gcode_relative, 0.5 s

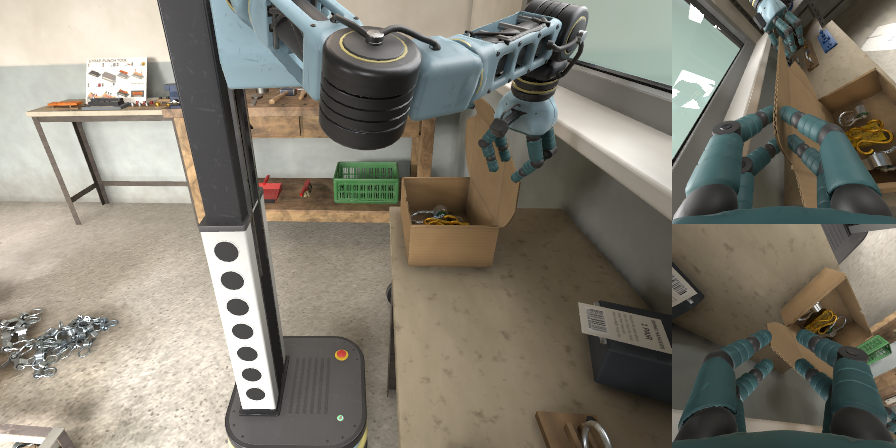R 459 -215 1079, 6 29 -95, -69 70 17, 25, tips 19 -20 131, 19 21 131, -19 20 131, -19 -21 131. L 473 113 1127, 24 -92 -31, -72 4 -69, 0, tips 19 2 130, 19 -12 132, -19 -4 130, -19 10 131. Base. Camera 186 -855 1327, -4 87 -49, 100 3 -4

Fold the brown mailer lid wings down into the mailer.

T1 G91 G1 X13.8 Y4.0 Z3.1 A1.8 B-6.5 C19.0 S24.8
T2 G91 G1 X-9.4 Y0.4 Z-11.8 A-1.1 B-19.7 C-0.3 S0.5
